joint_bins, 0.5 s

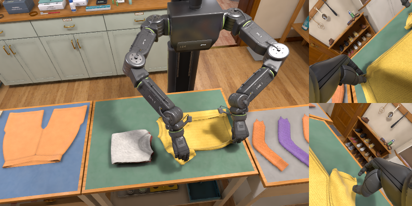R joints 89 29 -110 67 71 -36 39, 691 -155 846, 4 1 -100, 97 24 4, 17, tips 12 18 104, 14 60 106, 5 36 59, -8 34 53, -18 33 48. L joints 82 29 -102 84 45 -56 74, 634 103 824, 4 0 -100, -100 1 -4, 0, tips 12 -33 106, 14 -45 106, 6 -38 53, -8 -36 47, -18 -35 43. Torso joints 671. Base. Camera 1080 -286 1695, -64 3 -77, 9 99 -4

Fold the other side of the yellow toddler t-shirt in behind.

127 127 127 128 121 125 141 67 129 128 128 127 127 128 128 128 130 128 128 129 128 128 129 128 128 128 128 128 128 128 0 128 128 128 128 128 128 128 128 128 128 128 128 128 128 128 128 128 128 128
